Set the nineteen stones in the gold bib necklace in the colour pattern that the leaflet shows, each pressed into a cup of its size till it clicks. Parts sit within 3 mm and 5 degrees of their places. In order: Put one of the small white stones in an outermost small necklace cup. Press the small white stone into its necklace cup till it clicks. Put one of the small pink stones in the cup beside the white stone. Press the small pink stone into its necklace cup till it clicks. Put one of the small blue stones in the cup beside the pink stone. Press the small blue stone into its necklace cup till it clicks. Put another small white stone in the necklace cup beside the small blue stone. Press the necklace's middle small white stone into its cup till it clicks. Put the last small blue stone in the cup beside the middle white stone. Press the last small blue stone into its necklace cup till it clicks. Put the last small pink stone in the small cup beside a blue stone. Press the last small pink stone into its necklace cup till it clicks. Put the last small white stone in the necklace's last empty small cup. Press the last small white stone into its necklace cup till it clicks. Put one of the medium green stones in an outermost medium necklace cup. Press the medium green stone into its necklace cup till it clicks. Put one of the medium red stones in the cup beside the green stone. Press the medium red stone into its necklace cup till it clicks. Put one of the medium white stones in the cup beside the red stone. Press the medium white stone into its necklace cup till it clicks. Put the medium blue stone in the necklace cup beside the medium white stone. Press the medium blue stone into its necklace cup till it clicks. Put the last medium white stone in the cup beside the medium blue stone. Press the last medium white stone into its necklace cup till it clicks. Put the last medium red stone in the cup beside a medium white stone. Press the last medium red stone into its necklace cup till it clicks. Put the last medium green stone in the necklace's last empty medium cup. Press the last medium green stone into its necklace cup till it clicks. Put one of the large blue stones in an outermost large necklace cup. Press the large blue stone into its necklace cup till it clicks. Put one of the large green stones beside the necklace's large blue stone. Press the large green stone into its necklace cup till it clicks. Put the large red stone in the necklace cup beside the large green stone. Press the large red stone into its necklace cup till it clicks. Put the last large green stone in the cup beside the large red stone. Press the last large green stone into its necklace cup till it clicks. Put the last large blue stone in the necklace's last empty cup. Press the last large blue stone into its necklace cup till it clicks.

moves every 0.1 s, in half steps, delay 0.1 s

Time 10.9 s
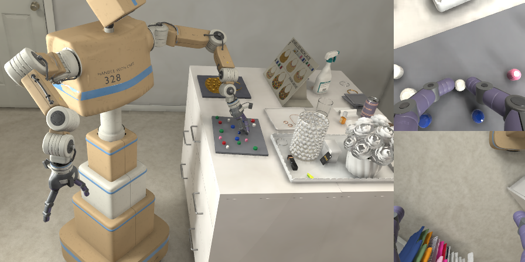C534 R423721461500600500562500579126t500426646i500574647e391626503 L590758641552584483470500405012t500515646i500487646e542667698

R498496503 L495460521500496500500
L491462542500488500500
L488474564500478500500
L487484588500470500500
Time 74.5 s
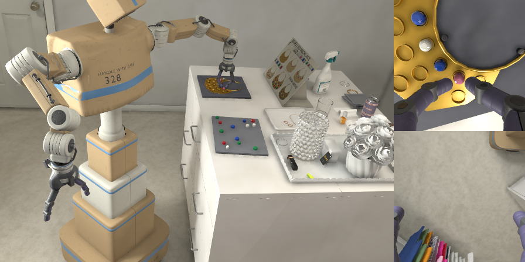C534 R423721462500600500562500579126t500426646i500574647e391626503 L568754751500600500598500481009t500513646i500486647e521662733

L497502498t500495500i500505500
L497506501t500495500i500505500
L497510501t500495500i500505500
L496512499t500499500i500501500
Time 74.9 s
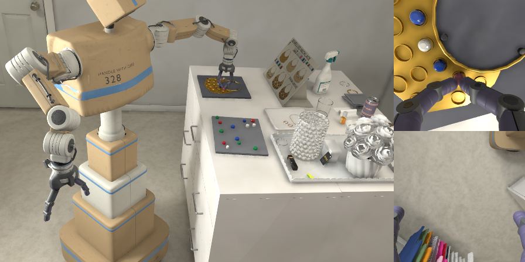C534 R423721462500600500562500579126t500426646i500574647e391626503 L568755751500600500598500481000t500507646i500491647e522662732

L496514499t500497499i500505498
hold
L497512501
Lt500497499
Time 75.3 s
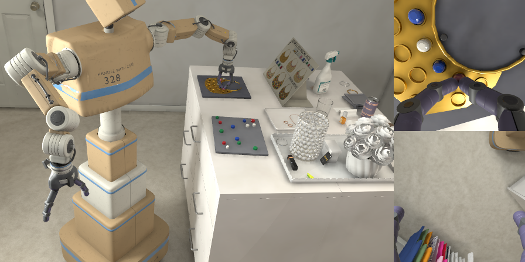C534 R423721461500600500562500579126t500426646i500574647e391626503 L568756751501600500598499481000t500507646i500491646e522663732

hold
L497508501t500498500i500504499
L497490501t500499500i500501500
L498472496t500501500i500499500
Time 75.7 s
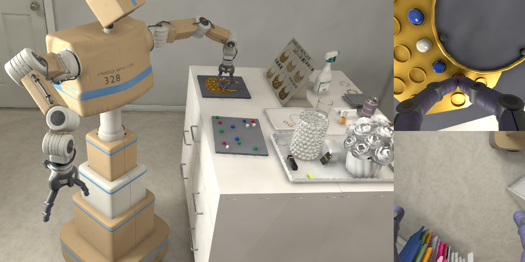C534 R423721461500600500562500579126t500426646i500574647e391626503 L568756751501600500598500481000t500507646i500491646e521663732

L496470473499508502500t500503500i500496500
L493476442500516500500t500511500i500491500
L492484412500524500500t500511500
L492490393500530500500t500508500
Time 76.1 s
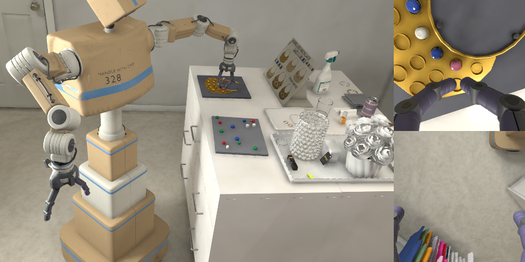C534 R423721462500600500562500579126t500426646i500574647e391626503 L567751740500600500596500471014t500515646i500485646e518661736

L495494386499534502500
L493496385499536502500
L495496386499536502500
L492498386497538501500
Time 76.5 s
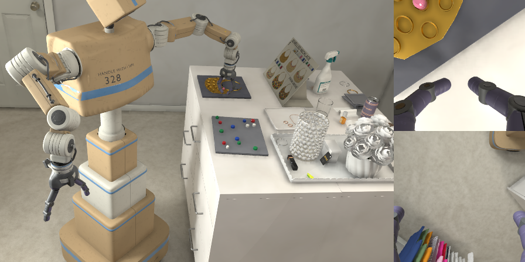C534 R423721462500600500562500579126t500426646i500574647e391626503 L567751716500600501585501448020t500518646i500482646e521660733

L492498386497540501500
L493498389500540500500
L495496393500540500500
Re506502499 L495496393497540501500e545496441
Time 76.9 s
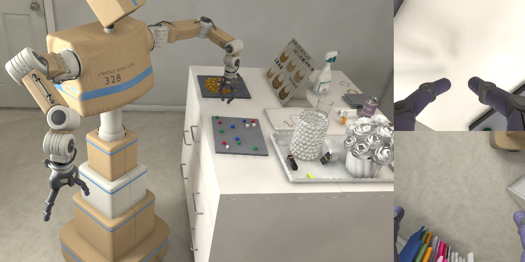C534 R423721461500600500562500579126t500426646i500574647e391626504 L566751692500600501566501425020t500518646i500482646e529661724

L494498395497540501500
L495496396498538499500
L493498396500538500500
L493496396499540502500
